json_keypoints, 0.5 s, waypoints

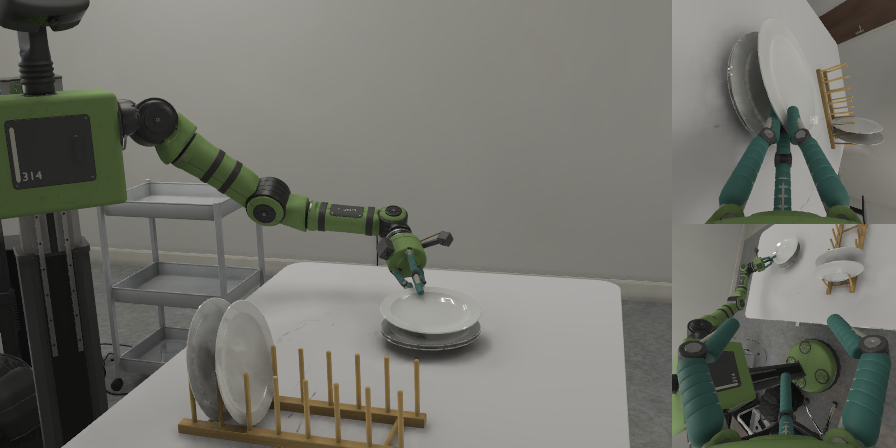R 480 -130 464, -3 82 -57, 96 -13 -23, 102. L 475 615 66, 87 -26 -41, 39 -12 91, 10. Camera 1728 -178 598, -87 43 -25, 45 89 -4
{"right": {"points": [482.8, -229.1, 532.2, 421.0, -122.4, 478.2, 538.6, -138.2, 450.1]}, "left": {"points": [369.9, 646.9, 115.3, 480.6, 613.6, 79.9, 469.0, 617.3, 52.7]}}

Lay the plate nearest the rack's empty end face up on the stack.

{"right": {"points": [482.3, -229.7, 532.3, 420.6, -123.0, 478.3, 538.2, -138.7, 450.3]}, "left": {"points": [368.4, 646.3, 110.5, 477.7, 614.0, 71.5, 470.0, 616.3, 53.1]}}
